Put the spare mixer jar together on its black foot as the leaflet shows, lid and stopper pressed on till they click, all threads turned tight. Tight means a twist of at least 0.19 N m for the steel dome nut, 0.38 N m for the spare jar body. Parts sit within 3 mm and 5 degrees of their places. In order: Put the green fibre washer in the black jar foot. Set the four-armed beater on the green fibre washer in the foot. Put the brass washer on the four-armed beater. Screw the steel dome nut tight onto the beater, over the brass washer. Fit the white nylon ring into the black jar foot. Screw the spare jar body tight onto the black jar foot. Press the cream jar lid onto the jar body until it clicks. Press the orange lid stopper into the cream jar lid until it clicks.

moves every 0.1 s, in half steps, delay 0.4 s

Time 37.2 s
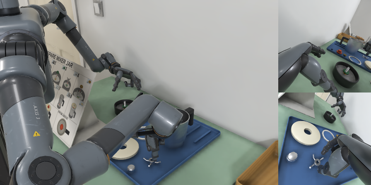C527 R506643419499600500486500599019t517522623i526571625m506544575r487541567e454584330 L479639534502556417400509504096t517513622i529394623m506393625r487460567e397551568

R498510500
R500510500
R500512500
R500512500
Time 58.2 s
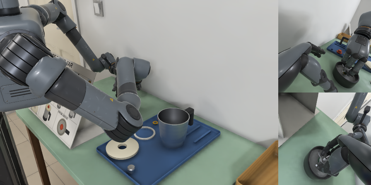C527 R478644505500600500439500579012t516527623i525566625m506545563r486542556e484600400 L479639534502556417400509504096t517513622i529394623m506393625r487460567e397551568

R500454500m500500502
R500472500
hold
hold
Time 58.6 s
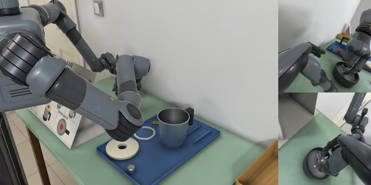C527 R478641505500600500439500579012t517526623i525566625m506543572r487540565e485599400 L479639534502556417400509504096t517513622i529394623m506393625r487460567e397551568

hold
Rt500496501i500506502m500500504
Rt499484502i502517502m500505522
Rt499472501i503530500m500529543
Rt500468497i503530497m500554542
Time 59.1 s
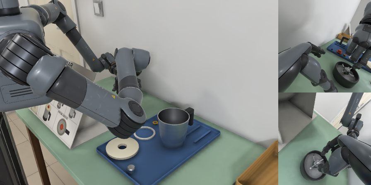C527 R478634505501600500439500579013t517526623i525567625m506544575r487540566e486598400 L479639534502556417400509504096t517513622i529394623m506393625r487460567e397551568

Rt501477496i502519497m500551524
Ri501510498m500536506
Rm500516500
hold
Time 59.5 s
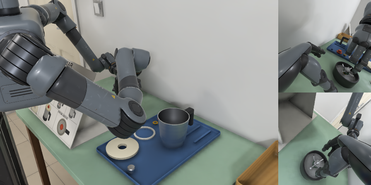C527 R478634505501600500439500579041t516510626i527585627m506550600r487540566e486598400 L479639534502556417400509504096t517513622i529394623m506393625r487460567e397551568

hold
R507496487500498500500t500511502i500496501m500496500
R517494473500494500500t500516502i499491501m500490500
R530500459500480502500t500517501i499490500m500488500
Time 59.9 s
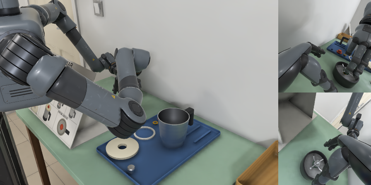C527 R478634505500600500439500579096t517488622i529605624m506606625r487540566e486598400 L479639534502556417400509504096t517513622i529394623m506393625r487460567e397551568

R541508446500466502500t500513500i499492499m500488500
R556512433500452500500t500512500i499492499m500488500
R569516424500442500500t500514500i499489500m500488500
R578518423500440502500t500509500i499488500m500488500
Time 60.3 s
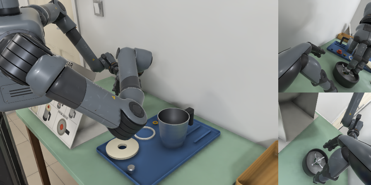C527 R480633501500600500435500576082t517500624i528597626m506599625r487540566e487597398 L479639534502556417400509504096t517513622i529394623m506393625r487460567e397551568

R579518425498444502500i499488500m500488500
R572520438498458500500t500502500i499489500m500489500
R559522451498474500500i500495500m500495500
R541524468498488500500t499502500i500496500m500496500
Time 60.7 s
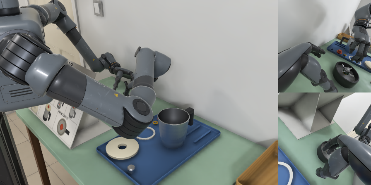C527 R493636486500600501412500547052t517516624i527584625m506584625r487540566e491593393 L479639534502556417400509504096t517513622i529394623m506393625r487460567e397551568

R524524482500496500500t499503500
R511516491t499500500i500499500m500499500
Rt501504499i500497499m500497499r500500499
R500500500t500502500i500499500m500499500r500500501
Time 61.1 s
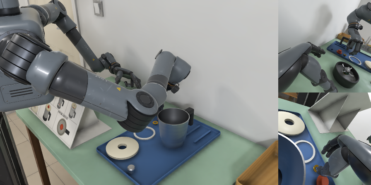C527 R508641474500600500402500522037t517519624i526573625m506573625r487540566e494588393 L479639534502556417400509504096t517513622i529394623m506393625r487460567e397551568

Rt500503500i500499500m500499500r500500501
Rt500505500i500497500m500498500r500500499
Rt500500501i500501500m500501500r500500501
Rt500499500r500500501
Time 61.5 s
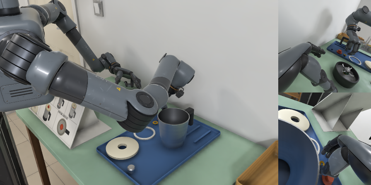C527 R510644472500600500402500521032t517522623i526570624m506570624r487540566e494588394 L479639534502556417400509504096t517513622i529394623m506393625r487460567e397551568

Ri500502500r500500501
hold
R500498500
R502482502500510500500
R504462504500522500500
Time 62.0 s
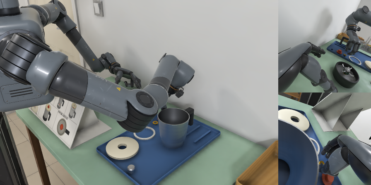C527 R510644472500600500402500521030t517523624i526571625m506570624r487540567e494588394 L479639534502556417400509504096t517513622i529394623m506393625r487460567e397551568

R509450511500536500500
R514444517500548500500
R522444524500562500500
R527448531500570500500
R529454529500574500500
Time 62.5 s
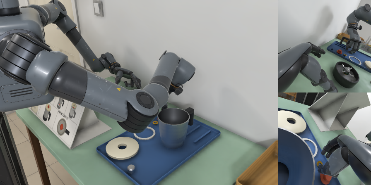C527 R511640473500600500404500529031t517523623i526571624m506571624r487540567e495587392 L479639534502556417400509504096t517513622i529394623m506393625r487460567e397551568

R530462525500576500500
R528470521500578500500
R524476518502578498500
R523482512502578498500
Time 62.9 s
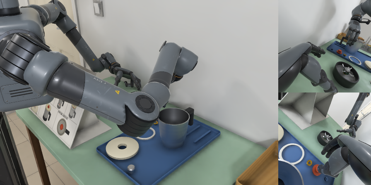C527 R515628478500600500426500567031t517523623i526571624m506571624r487540567e495586387 L479639534502556417400509504096t517513622i529394623m506393625r487460567e397551568

R520486506500578498500
R516492499500578498500
R514498495500576498500
R511504491500576498500
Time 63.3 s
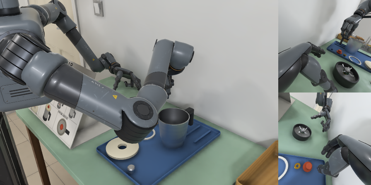C527 R521620483499600500476500597031t517523623i526571624m506571624r487540567e493588381 L479639534502556417400509504096t517513622i529394623m506393625r487460567e397551568

R509508487498578498500
R506516482498576500500
R502522480498572500500
R500528480498562498500
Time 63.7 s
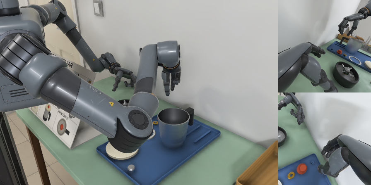C527 R525618483499600500535500594031t517523623i526571624m506571624r487540567e490592378 L479639534502556417400509504096t517513622i529394623m506393625r487460567e397551568

R499532484498552498500
R499532488498538500500
R497530494498526500500
R498518496498514498500
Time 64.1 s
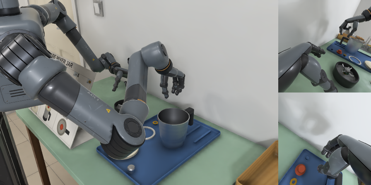C527 R527621480499600501580501560031t517523623i526571624m506571624r487540567e485599381 L479639534502556417400509504096t517513622i529394623m506393625r487460567e397551568

hold
R500502500
hold
hold
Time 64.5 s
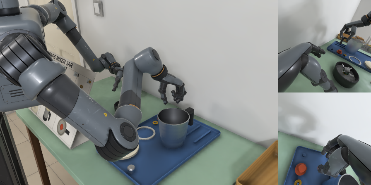C527 R527627477499600500594501533031t517523623i526571624m506571624r487540567e481604384 L479639534502556417400509504096t517513622i529394623m506393625r487460567e397551568

Rt500497501i500504501m500497499
Rt500487502i501515503m500484489
Rt500477501i502523501m500476472
Rt501474499i503528498m500478462
Rt501477497m500492467
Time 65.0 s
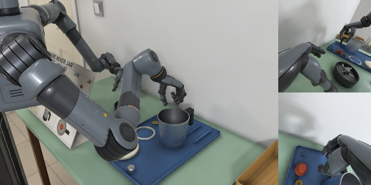C527 R527628477500600500595500531031t517523623i526571624m506571624r487540567e480604385 L479639534502556417400509504096t517513622i529394623m506393625r487460567e397551568

Rt500485497m500498483
Rm500498493
Ri500502499m500499495
Rt500503501i500498501
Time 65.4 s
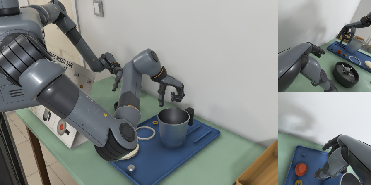C527 R527628477500600500595500531052t517502625i528595626m506546596r487540567e481604385 L479639534502556417400509504096t517513622i529394623m506393625r487460567e397551568

R496496500500492502500t500509502i499493501
R494494501500482502500t500511501i499489500
R490496503500470500500t500511501i499490499
R486500505500460500500t500510497i499491494
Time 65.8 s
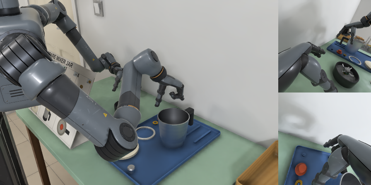C527 R527628477500600500595500531069t517487622i529603625m506543577r487540567e481604385 L479639534502556417400509504096t517513622i529394623m506393625r487460567e397551568

R481506506500448500500t500511490i499489487e510482463
R479510506502436500500t500512485i499489485
R477512506502430502500t500511487i499490490
R475514506500426502500t500510493i500497496
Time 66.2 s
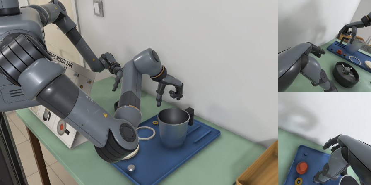C527 R526627478500600500590500543052t517499624i528591625m506544575r487540567e481603382 L479639534502556417400509504096t517513622i529394623m506393625r487460567e397551568

R477514506500424500500t500503497i500497499
R477514506502424502500t500504499i500497500
R480514504502426502500t500501499i500497499m500500499r500500499
R480514502500426502500t500501500i500499500m500499500
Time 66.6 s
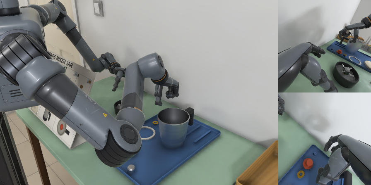C527 R521629479500600500561500579030t517514610i527576610m506544575r487540567e483599374 L479639534502556417400509504096t517513622i529394623m506393625r487460567e397551568

R482512502500424502500i500499500
R484510502500424502500t500502500i500497500m500500499r500500499
R484510502500424502500t500500501i500499500m500501500r500500501
R486510501500424502500t500501500r500500501
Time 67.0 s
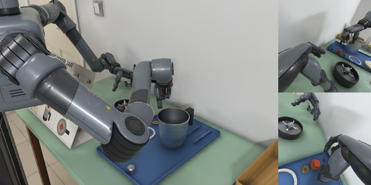C527 R516633480500600500509500600022t517520607i526573609m506544575r487540567e488591371 L479639534502556417400509504096t517513622i529394623m506393625r487460567e397551568

R486510497500424502500m500500501
R488510497500424502500i500501500
R492508497500424502500
R492506495498424500500
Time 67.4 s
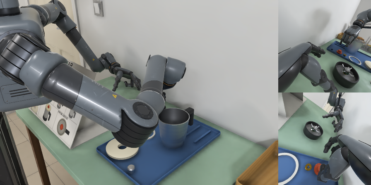C527 R512635481501600500453500588020t517521608i526570609m506544574r487540566e494586378 L479639534502556417400509504096t517513622i529394623m506393625r487460567e397551568

R495508493498424500500
R497506494498424500500
R497506492498424500500
R499506492500426500500e503472555
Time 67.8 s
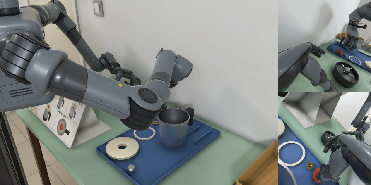C527 R510637480500600501412499548020t517521607i526572609m506544575r487540567e497583391 L479639534502556417400509504096t517513622i529394623m506393625r487460567e397551568

R503506490500426500500e509450551
R505506490498424498500e508444547
R505508490498428498500e504450543
R505510490500432500500e503458536
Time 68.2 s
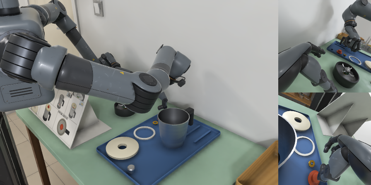C527 R509639479499600500400500492020t517521607i526572609m506544575r487540567e498580405 L479639534502556417400509504096t517513622i529394623m506393625r487460567e397551568

R505510490500440500500e500474524
R503512492500450500500
R502514496500464500500
R502512500500474500500
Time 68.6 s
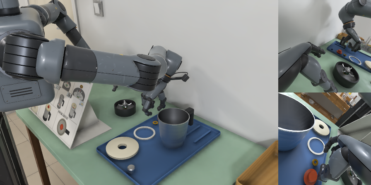C527 R509641477500600500420500439020t517521607i526572609m506544575r487540567e499569416 L479639534502556417400509504096t517513622i529394623m506393625r487460567e397551568

R500508500500486500500
hold
R500500500500500498500
hold
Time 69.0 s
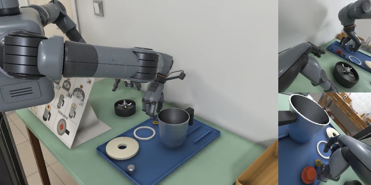C527 R510644475499600500449500414020t517521607i526572609m506544575r487540567e499566419 L479639534502556417400509504096t517513622i529394623m506393625r487460567e397551568

hold
hold
hold
hold
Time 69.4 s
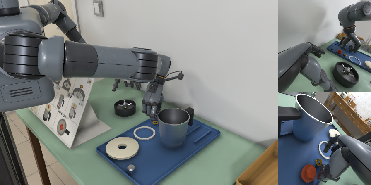C527 R510645475500600500455500411020t517521607i526572609m506544575r487540567e498566420 L479639534502556417400509504096t517513622i529394623m506393625r487460567e397551568

hold
R494518497
R488534497
R490536497
R496530500
R498518500
R500506500
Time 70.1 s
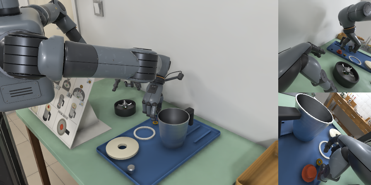C527 R510646475500600500455500411020t517521607i526572609m506544575r487540567e498567420 L479639534502556417400509504096t517513622i529394623m506393625r487460567e397551568

hold
hold
hold
R500504500
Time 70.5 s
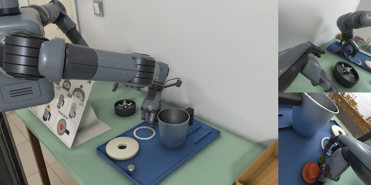C527 R508653475500600500454500411020t517521607i526572609m506544575r487540567e496571421 L479639534502556417400509504096t517513622i529394623m506393625r487460567e397551568

R500508500
R500512500
R500512498
R500512498
R500500500
hold
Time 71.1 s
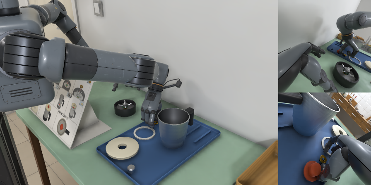C527 R508654475500600500455500411020t517521607i526572609m506544575r487540567e496571421 L479639534502556417400509504096t517513622i529394623m506393625r487460567e397551568

Ri500501501
hold
hold
hold
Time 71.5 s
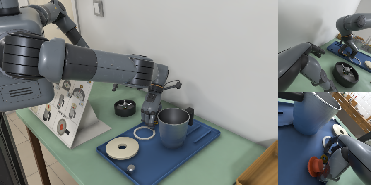C527 R508655475500600500455500411020t517521607i526571608m506544575r487540567e495572422 L479639534502556417400509504096t517513622i529394623m506393625r487460567e397551568

R500500498t500504500i500496500
Rt500505500i500495500
Ri500495500
Ri500495500
Ri500495500
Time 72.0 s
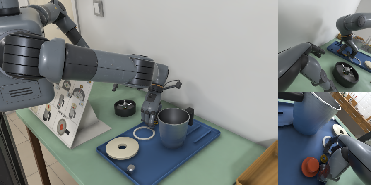C527 R508655475500600500455500411020t517521607i526572609m506544575r487540567e496572422 L479639534502556417400509504096t517513622i529394623m506393625r487460567e397551568

Rt500502500i500495500
Rt500503500i500495500
Rt500501500i500495500
Ri500499499
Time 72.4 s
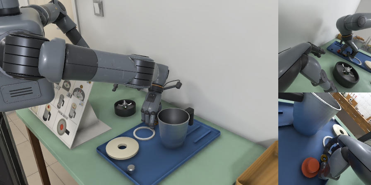C527 R508655475500600500455500411012t517526607i526565609m506544575r487540567e496572421 L479639534502556417400509504096t517513622i529394623m506393625r487460567e397551568

R500502500t501503499i500498498m500500497r500500498
R500504500i500498498r500500497
Rt501504499i500496499m500500497r500500497
R500504500t500503499m500500497r500500497
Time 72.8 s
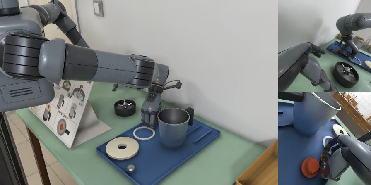C527 R509655475500600500455500411009t517527608i525561609m506544575r487540567e496572421 L479639534502556417400509504096t517513622i529394623m506393625r487460567e397551568

Rm500500497r500500497
Rm500500497r500500497
Rm500500497r500500497
hold
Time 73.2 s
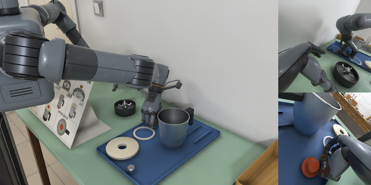C527 R509655475500600500455500411008t517528607i525561609m506544572r487540564e496572421 L479639534502556417400509504096t517513622i529394623m506393625r487460567e397551568

Rm500500497r500501498
hold
hold
R500496500
R498490500
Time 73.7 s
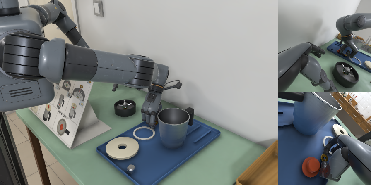C527 R509655475500600500454500411007t517529607i525561609m506544568r487540560e495572422 L479639534502556417400509504096t517513622i529394623m506393625r487460567e397551568

R498488500
R500486498
R500486500
R500484500
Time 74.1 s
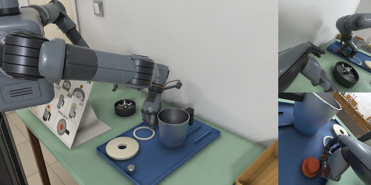C527 R509655475500600500455500411007t517529607i525561609m506544565r487541559e496572421 L479639534502556417400509504096t517513622i529394623m506393625r487460567e397551568

R500472500500502500500
R498462502500506500500e512470499
R489460511500514500500e510462505
R478462520500524500500e503476506
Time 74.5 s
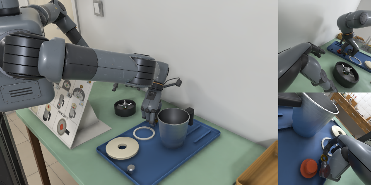C527 R509652475500600500455500411007t517529607i525561609m506544565r487541559e497571420 L479639534502556417400509504096t517513622i529394623m506393625r487460567e397551568

R463476535500534502500e495494516
R447490549500542502500e488506525
R436496564500548500500e483512533
R427498574500550500500e479512534
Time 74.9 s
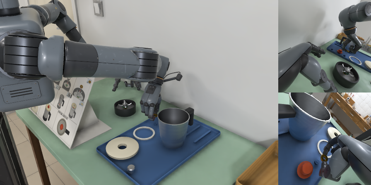C527 R508645476500600500450500413007t517529607i525561609m506544565r487541559e499565420 L479639534502556417400509504096t517513622i529394623m506393625r487460567e397551568

R425494575500550500500e479508534
R429490572502548500500
R442490561502542500500
R455494548502536502500
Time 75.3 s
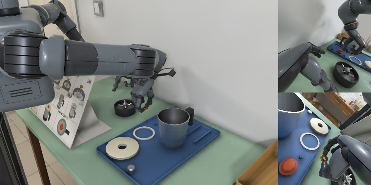C527 R497641486500600500426500433007t517529607i525561609m506544565r487541559e496565425 L479639534502556417400509504096t517513622i529394623m506393625r487460567e397551568

R471504533502528502500
R482512518502518500500
R491510507500510500500
hold
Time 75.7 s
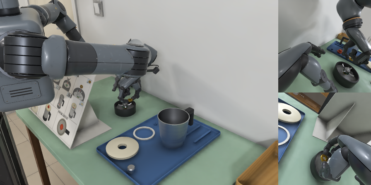C527 R483639500500600499409500460007t517529607i525561609m506544565r487541559e492567431 L479639534502556417400509504096t517513622i529394623m506393625r487460567e397551568

R502500500502500500500
hold
hold
hold
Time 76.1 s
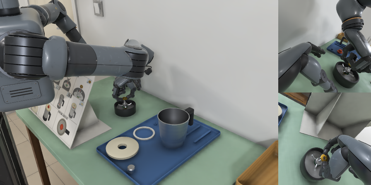C527 R477641507499600499403499478007t517529607i525561609m506544565r487541559e491569432 L479639534502556417400509504096t517513622i529394623m506393625r487460567e397551568

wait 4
R502502498
R504506496
R504506496t502502499i500495497r500501499
R502504498
R500504500
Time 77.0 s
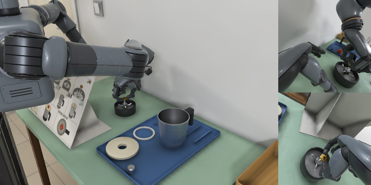C527 R477641507499600500403499478007t517529607i525561609m506544565r487541559e491569432 L479639534502556417400509504096t517513622i529394623m506393625r487460567e397551568

R500504500
R500504500
hold
R500502498
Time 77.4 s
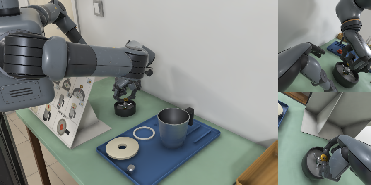C527 R478642506499600500403499478007t518528608i525561609m506544565r487542558e491569432 L479639534502556417400509504096t517513622i529394623m506393625r487460567e397551568

R500504498
R500504500
R500504500
R500506500
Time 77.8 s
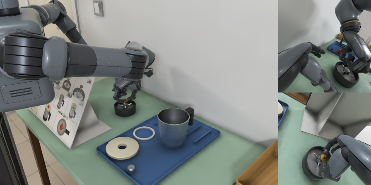C527 R478643506499600500403499478007t518528608i525561609m506544565r487542558e490570432 L479639534502556417400509504096t517513622i529394623m506393625r487460567e397551568

R500508500
R500510500
R500500500
Rt500503499i500496499
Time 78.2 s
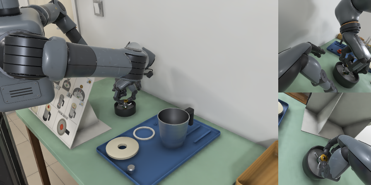C527 R478644506499600500403499478007t518528608i525561609m506544565r487542558e490570432 L479639534502556417400509504096t517513622i529394623m506393625r487460567e397551568

Rt499503499i500498500
hold
Rt500502500i500498500
Rt500502500i500498500
